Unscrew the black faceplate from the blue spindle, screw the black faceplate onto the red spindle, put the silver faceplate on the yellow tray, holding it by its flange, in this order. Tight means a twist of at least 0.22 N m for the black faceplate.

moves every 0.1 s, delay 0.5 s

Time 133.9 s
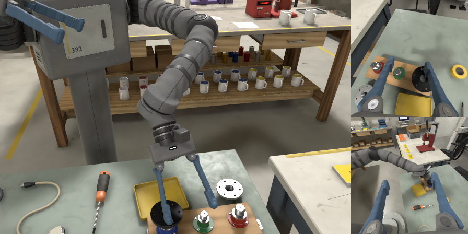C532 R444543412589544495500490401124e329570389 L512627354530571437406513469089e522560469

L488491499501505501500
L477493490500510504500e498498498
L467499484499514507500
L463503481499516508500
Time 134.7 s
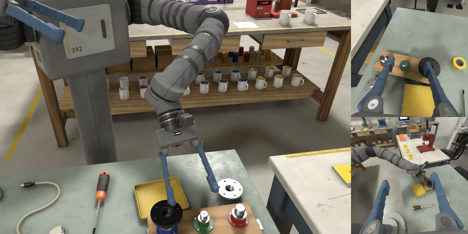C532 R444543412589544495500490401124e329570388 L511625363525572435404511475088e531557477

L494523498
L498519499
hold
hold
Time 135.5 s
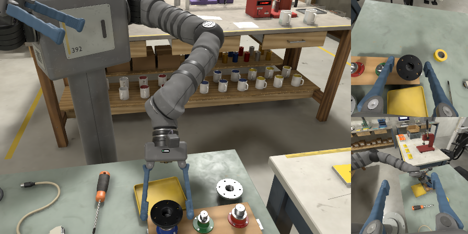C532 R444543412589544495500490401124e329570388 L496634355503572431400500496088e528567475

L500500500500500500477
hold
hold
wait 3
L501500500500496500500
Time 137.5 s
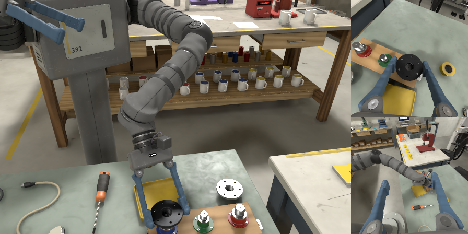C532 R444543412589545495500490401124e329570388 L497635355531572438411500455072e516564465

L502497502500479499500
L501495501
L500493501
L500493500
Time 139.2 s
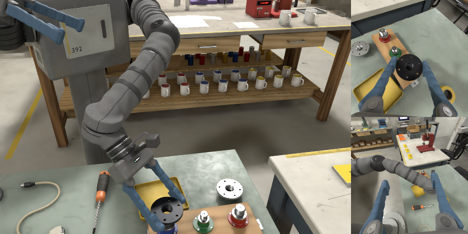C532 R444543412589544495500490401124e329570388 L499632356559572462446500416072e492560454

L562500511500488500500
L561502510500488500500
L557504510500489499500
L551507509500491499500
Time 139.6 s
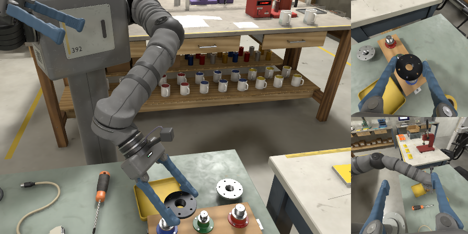C532 R444543412589544495500490401124e329570388 L509629358561572467452500412072e496558455

L537507507500493499500
L525507504499495500500
L513506502499497500500
L506504501
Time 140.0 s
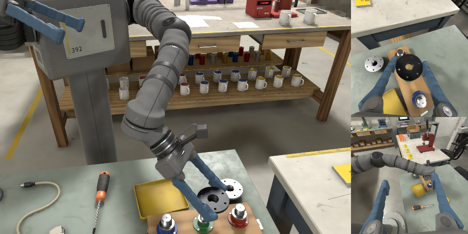C532 R444543412589544495500490401124e329570388 L528628362565572475464500407072e501560457

hold
hold
hold
L501502501
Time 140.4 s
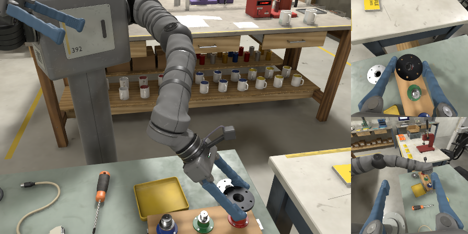C532 R444543412589545495500490401124e329570388 L542631364567572481472500404072e502563458

L501503501
L501505501
L501506500
L500507500
L500507500500501500500
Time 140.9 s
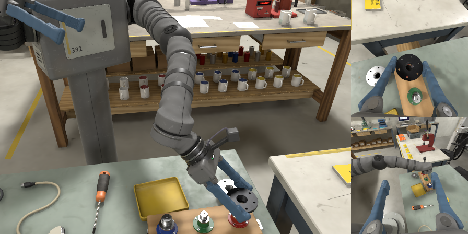C532 R444543412589544495500490401124e329570388 L543632364567572481474500404072e501565458

L500506499500508500500
L500504499500516500500
L501502498500523500500
L500502498500525500500
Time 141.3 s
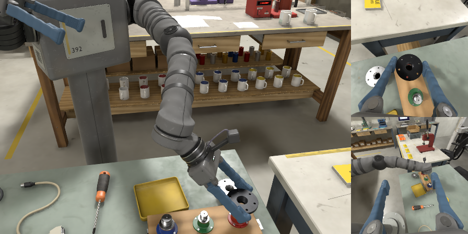C532 R444543412589544495500490401124e329570388 L544633365567572482474500404072e502565458

L500502499500526500500
L500502499501527501500
L500502499501527501500
L500502499501527500500
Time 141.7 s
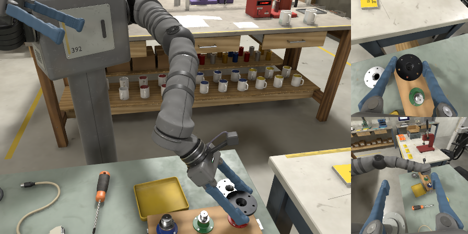C532 R444543412589544495500490401124e329570389 L543635364566572477467500405072e505565459

L500502499500527500500
L500502499500527500500
L500502500500527500500
L499502500500527500500
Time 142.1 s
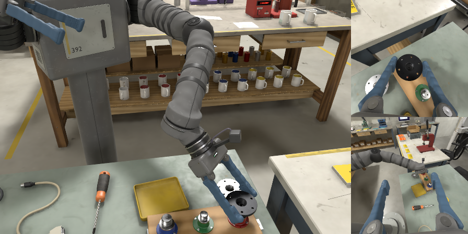C532 R444543412589544495500490401124e329570389 L543635364557572460443500418072e520561468

L499502500500527500500
L499502500500525500500
L500502501500518500500
hold
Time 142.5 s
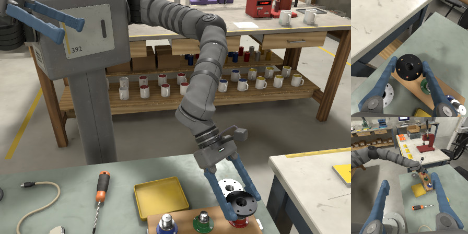C532 R444543412589544495500490401124e329570389 L542635363543572445421500439072e530561476

hold
L502502501500502500500
hold
hold
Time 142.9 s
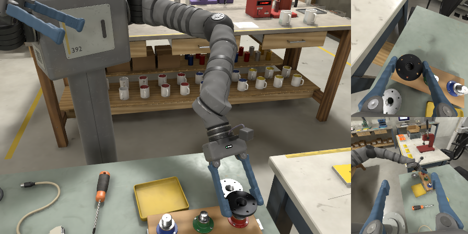C532 R444543412589544495500490401124e329570388 L542635363525572435407500464072e537562484

hold
L502503501500500500516
hold
hold
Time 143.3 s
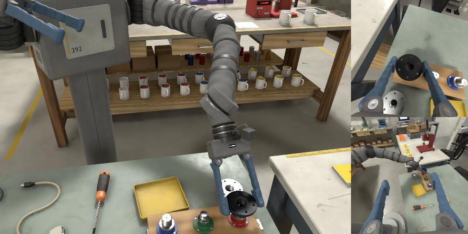C532 R444543412589544495500490401124e329570388 L541635363519572433404500472072e538563485

hold
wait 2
L499498500500499500500
L500490501501493498500
L501481501502486495500
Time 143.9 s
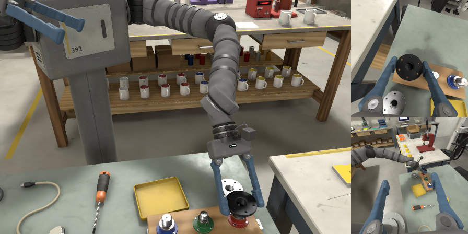C532 R444543412589544495500490401124e329570388 L541635363519572433404500473075e538563486

L503472502503481493500
L506471504504479492500
L511477507504478492500
L513488510504478493500
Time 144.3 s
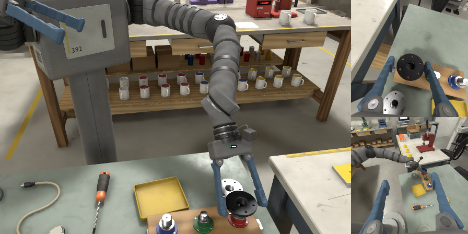C532 R444543412589544495500490401124e329570388 L542635363519572433404500472088e538563486

L511500508503484494500
L507507505
L503508502501496498500
hold
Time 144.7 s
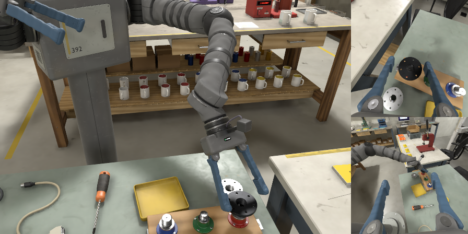C532 R444543412589545495500490401124e329570388 L543628364536572441411507455088e535557482

hold
hold
L497504508e503495503
L495505516
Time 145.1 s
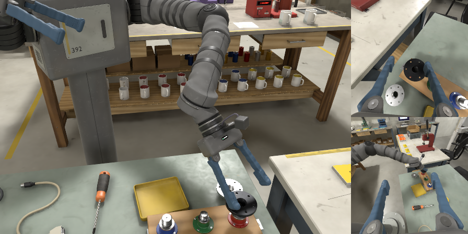C532 R444543412589545495500490401124e329570388 L546627366549571450420514441088e530554477

L499505527
L507505534
L520505532
L530505524
L536505509
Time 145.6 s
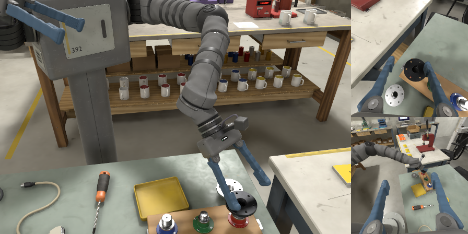C532 R444543412589544495500490401124e329570388 L546627366550571450421513441088e530554476

L537505494
L530505480
L519505469
L502505465
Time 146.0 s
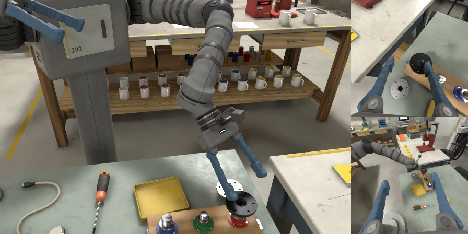C532 R444543412589544495500490401124e329570389 L547627375549571449421513441089e536551483

L488505467
L474505477
L466505489
L463505505e494491494
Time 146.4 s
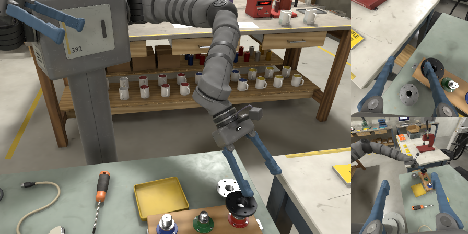C532 R444543412589544495500490401124e329570388 L557627375549571450420513441089e538553486

L467505519
L480505531
L495505537
L511505535
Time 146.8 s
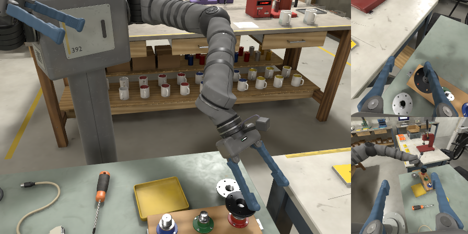C532 R444543412589545495500490401124e329570388 L556628365549571450421513441088e531556477

L524505528
L533505514
L537505500
L533505484
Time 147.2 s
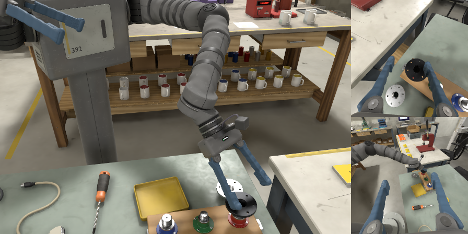C532 R444543412589544495500490401124e329570389 L546628368550570449421513440088e531553478

L524505472
L507505466
L493505466
L478505473
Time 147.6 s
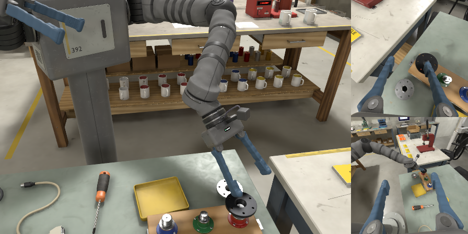C532 R444543412589544495500490401124e329570389 L551628377549571449421513441089e538551485

L468505484
L463505499
L465505514e501488501
L475505528e511485512
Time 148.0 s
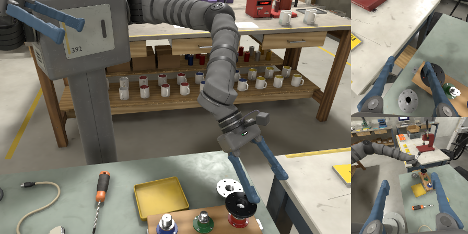C532 R444543412589544495500490401124e329570388 L559628371549572450420513441088e535555482

L489505536e518485520
L506506537e522489524
L521505532
L532505519
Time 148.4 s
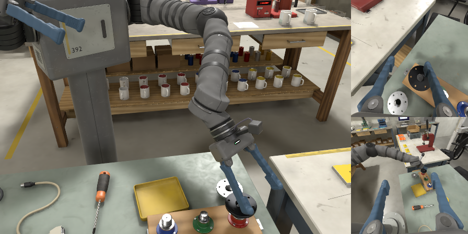C532 R444543412589545495500490401124e329570388 L552628364549571450421513440088e529556476

L537505505
L535505488
L528505475
L512505467
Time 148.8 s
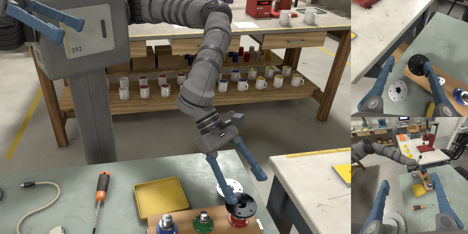C532 R444543412589544495500490401124e329570389 L546629373550570449421513440089e534551481

L497505465
L482505470
L470505480
L464506495
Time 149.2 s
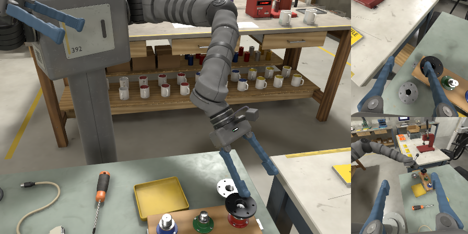C532 R444543412589544495500490401124e329570388 L556629376549571449420513441088e538552486

L463506509
L472506524
L484506534
L501506537e521487523
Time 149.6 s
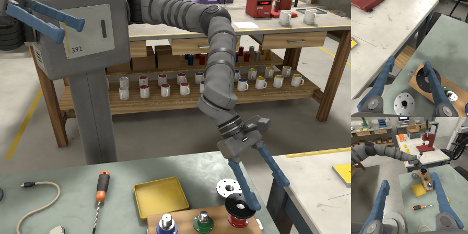C532 R444543412589545495500490401124e329570388 L558629366549572450421513441088e532556478

L516506534e522490524
L529506523
L536505511
L536505494
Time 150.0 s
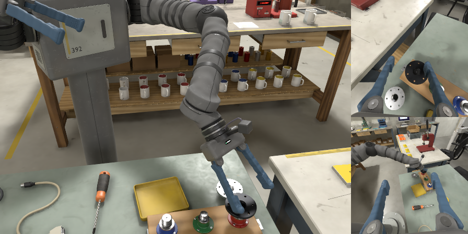C532 R444543412589544495500490401124e329570389 L547629366549571450421513440088e530554476

L531505480
L517505470
L503505465
L486505468
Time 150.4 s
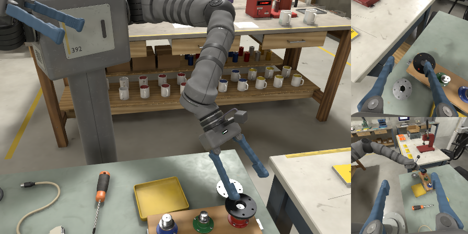C532 R444543412589544495500490401124e329570388 L549629376549571449421512441089e537551484

L474506475
L467505488
L466506499
L473505506
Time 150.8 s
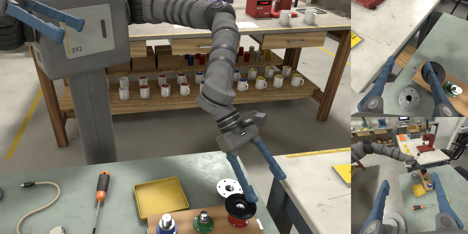C532 R444543412589544495500490401124e329570388 L559630372549572450421513441089e536554483

L481505508
L489505506
hold
L496505502
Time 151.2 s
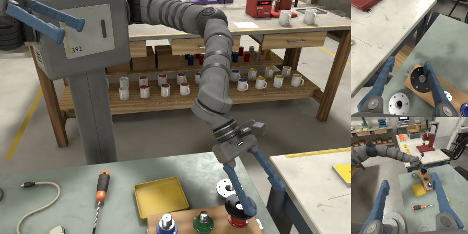C532 R444543412589545495500490401124e329570388 L554630364549571450421513440088e529556475

hold
hold
L495505507
L493504515
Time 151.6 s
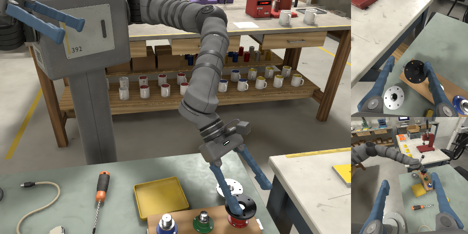C532 R444543412589544495500490401124e329570388 L547630366550571450421513440088e529555475

L496504525e513489514
L503505532e518488519
L515505531
L525505526
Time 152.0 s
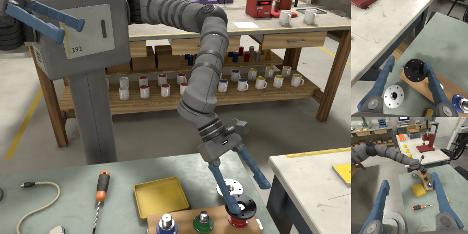C532 R444543412589544495500490401124e329570388 L547630366550571450421513440088e529554475

L533505514
L537505502
L533505488
L525505477
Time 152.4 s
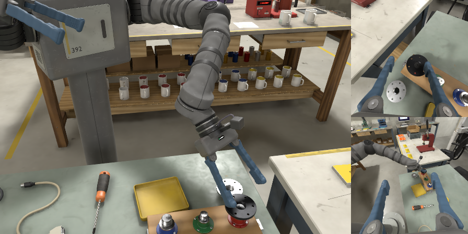C532 R444543412589544495500490401124e329570389 L545630372549571449421513440089e533552479

L512505470
L500505467
L486505470
L475505477
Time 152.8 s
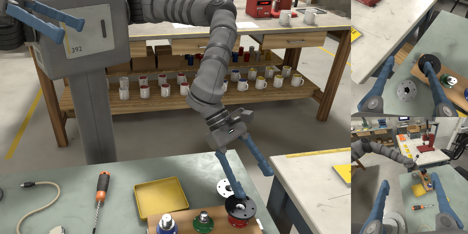C532 R444543412589544495500490401124e329570388 L553630377549571450421513441089e538551485

L467505489
L464505501
L469505511
L477504516
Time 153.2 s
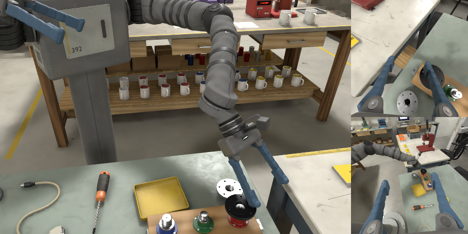C532 R444543412589545495500490401124e329570388 L559630369549572450420513441088e534555480

L486498513e504487504
L492493508501499500500
L495492500499495502500
L495494494497489504500
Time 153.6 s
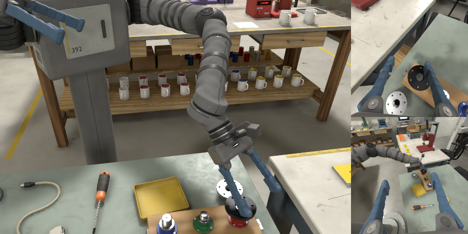C532 R444543412589545495500490401124e329570388 L551630364549571450421513440088e529556475

L496500491495484505500
L495505490495482506500
L496507491494481506500
L496509493495482505500
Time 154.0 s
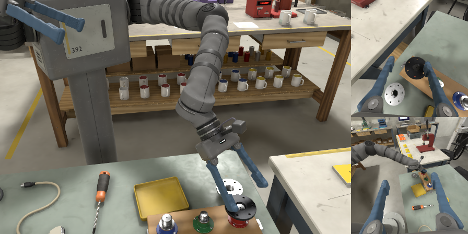C532 R444543412589544495500490401124e329570389 L545630368550571450421513440088e530553476

L497516495496487504500
L498521497
L500522499
L500519500
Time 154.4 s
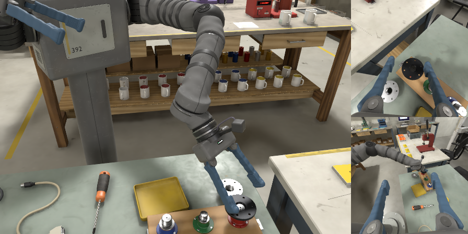C532 R444543412589545495500490401124e329570388 L544629366553572454430507429088e526554472

L500512500
hold
hold
hold
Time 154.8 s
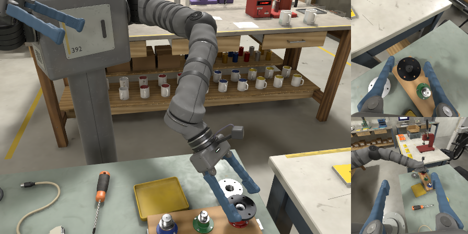C532 R444543412589545495500490401124e329570388 L543633364556572460442500419088e520558468

hold
L500500500500500500478
hold
hold
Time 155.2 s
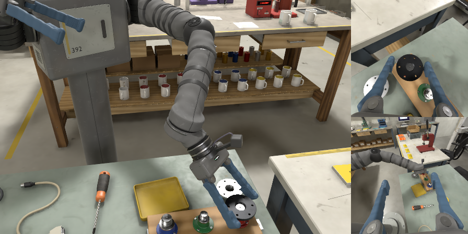C532 R444543412589544495500490401124e329570388 L543638364556572460442500418088e519562467

hold
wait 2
L500500500500504500493
L500500500500512500504
L499500499500519500500
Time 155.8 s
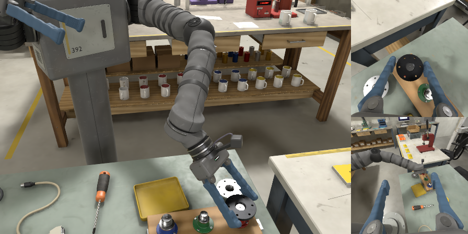C532 R444543412589545495500490401124e329570389 L543638364556572460442500419073e519562467

L499500499500524500500
L499500499500526500500
L499500499500528500500
L499500499500528500500
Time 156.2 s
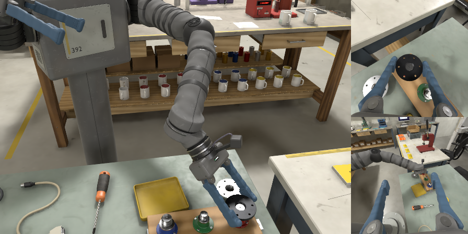C532 R444543412589544495500490401124e329570388 L543638364556572459442500419072e519562467

L498500499500528500500
L498500500499526499500e519500520
L499500500499522499500
L499500501500516499500
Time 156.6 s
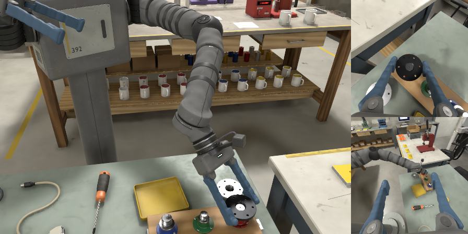C532 R444543412589544495500490401124e329570389 L542639363546572448425500433072e527561473

L500500501500510500500
L501500500500506500500
hold
L501500500
